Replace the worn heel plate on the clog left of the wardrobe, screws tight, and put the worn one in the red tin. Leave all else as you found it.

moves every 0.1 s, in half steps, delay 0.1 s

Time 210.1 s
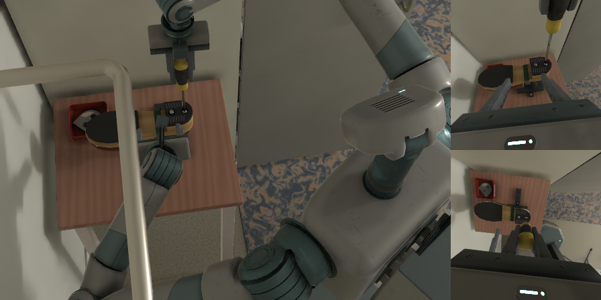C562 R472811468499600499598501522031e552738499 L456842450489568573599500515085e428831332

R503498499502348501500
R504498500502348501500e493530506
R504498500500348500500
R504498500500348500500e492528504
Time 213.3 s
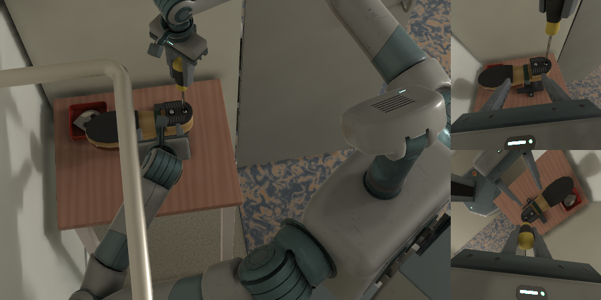C562 R472812468500600500427500568031e550752502 L456842450489568573599500515085e428831332

R504508500501592498500
R504508500501592498500
R504508500501592498500e499492497
R504506500498594499500e499490497
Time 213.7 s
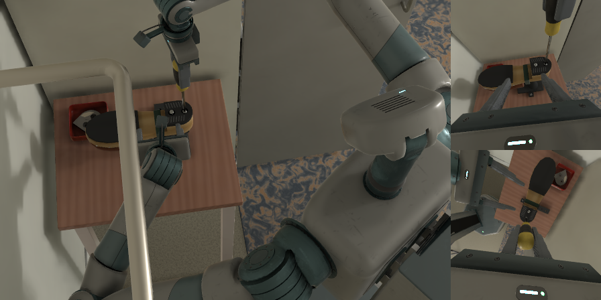C562 R472812468500600500468500595031e550750502 L456842450489568573599500515085e428831332

R504506500498594499500
R504506500498594499500
R503506499498592499500
R503506499499594497500e498488495
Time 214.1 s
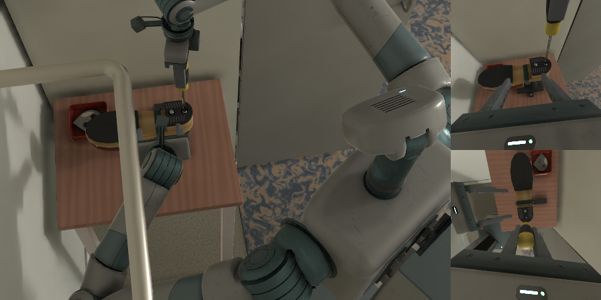C562 R472812468499600499516501599031e551748502 L456842450489568573599500515085e428831332

R503506499499594497500
R503506499498596499500
R503506499500592500500
R503504499500578500500
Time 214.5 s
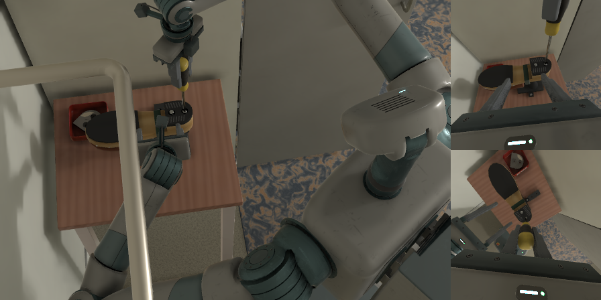C562 R472812468499600500560501580031e551745501 L456842450489568573599500515085e428831332

R503504499498562499500
R502498501500488500500
hold
hold
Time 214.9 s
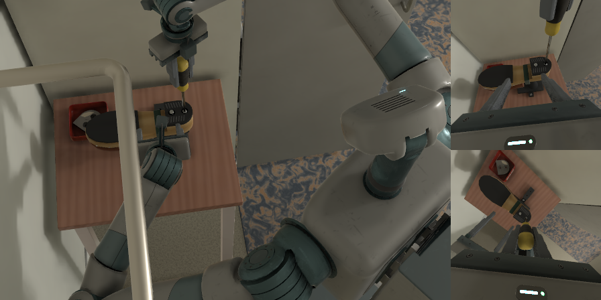C562 R472812468499600500574501567031e551744501 L456842450489568573599500515085e428831332

hold
hold
R504486500
R498476499500498500500
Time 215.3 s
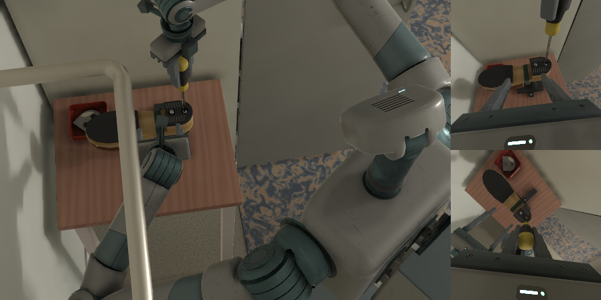C562 R472812468499600500568501573031e551745501 L456842450489568573599500515085e428831332

R472474494500484500500e473492479
R447482489500464500500e449500464
R447492487500430500500e450514469
R465498491502398501500e463520480
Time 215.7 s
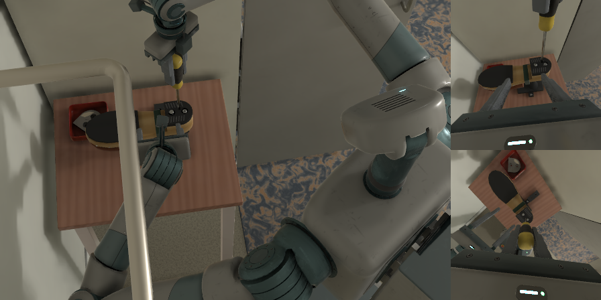C562 R467809467500600499560501580031e548744499 L456842450489568573599500515085e428831332

R487498495501374503500e479520492
R500498500501364503500
R504498500500360500500
R504498500500360500500
